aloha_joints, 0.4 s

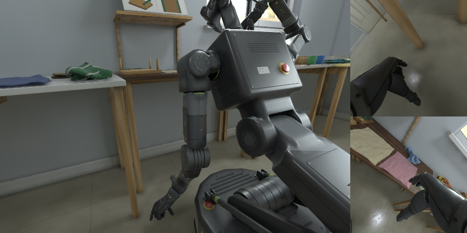R joints 168 63 -67 119 -69 115 -118, 400 -262 954, 0 0 -100, 100 0 0, 96, tips 15 -12 123, 21 106 124, 4 106 125, -13 107 122, -28 104 102. L joints 17 5 -8 49 -50 -47 128, 283 342 50, -1 0 -100, -17 -99 0, 73, tips 15 13 123, 16 -106 124, 6 -43 74, -10 -40 66, -22 -39 59. Torso joints 6. Base. Camera -374 532 848, 87 -38 -32, -41 -91 -3
[0.295, 0.092, -0.136, 0.857, -0.873, -0.814, 2.234, 0.76, 0.015, 0.013, 0.123, 0.016, -0.106, 0.124, 0.006, -0.043, 0.074, -0.010, -0.040, 0.066, -0.022, -0.039, 0.059, 2.935, 1.095, -1.174, 2.069, -1.202, 2.008, -2.066, 1.00, 0.015, -0.012, 0.123, 0.021, 0.106, 0.124, 0.004, 0.106, 0.125, -0.013, 0.107, 0.122, -0.028, 0.104, 0.102, 0.006, 0.000, 0.000, 0.000]

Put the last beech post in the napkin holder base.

[0.271, 0.106, -0.141, 0.867, -0.874, -0.786, 2.233, 0.52, 0.015, -0.002, 0.124, 0.015, -0.089, 0.123, 0.006, -0.043, 0.074, -0.010, -0.041, 0.065, -0.021, -0.039, 0.059, 2.934, 1.095, -1.174, 2.069, -1.203, 2.008, -2.066, 1.00, 0.015, -0.012, 0.123, 0.021, 0.106, 0.124, 0.004, 0.106, 0.125, -0.013, 0.107, 0.122, -0.028, 0.104, 0.102, 0.006, 0.000, 0.000, 0.000]
